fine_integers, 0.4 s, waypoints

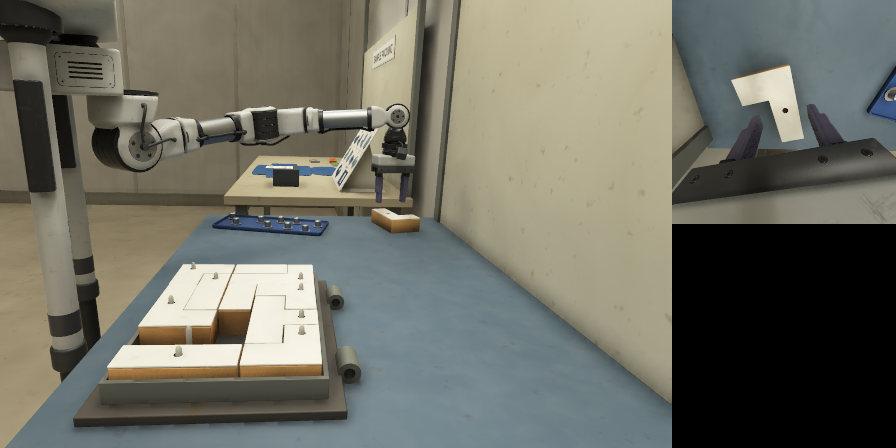R 897 14 87, -1 0 -100, -100 9 1, 63. Base. Camera 243 -1010 316, 42 87 -25, 91 -42 3
89678,1401,8672,21127,-23226,-113,6286,0,0,0

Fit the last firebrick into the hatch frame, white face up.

89707,1202,5040,21157,-23236,-101,6286,-11,-20,-1
